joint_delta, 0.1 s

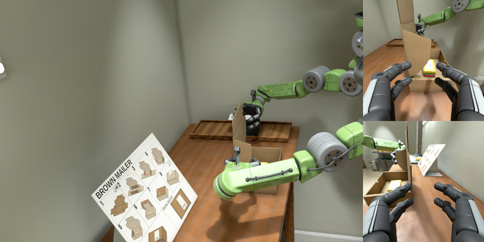R joints 29 19 53 3 121 -128 22, 583 -209 922, 22 96 -19, 97 -21 10, 45, tips 18 -31 146, 18 30 147, -18 31 147, -18 -30 147. L joints 26 -4 64 26 129 -146 47, 500 159 915, 4 -96 -28, -100 -4 -2, 50, tips 19 33 146, 18 -33 146, -18 -33 147, -18 33 147. Torso joints 676. Base. Camera 189 1411 1638, 36 -85 -38, -93 -34 -12

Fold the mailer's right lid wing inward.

R492506476504501568497501t500500500i500501500m500501500r500499500 L490426608517497436572499t500500501i500499500m500500500r500500501 B500500500
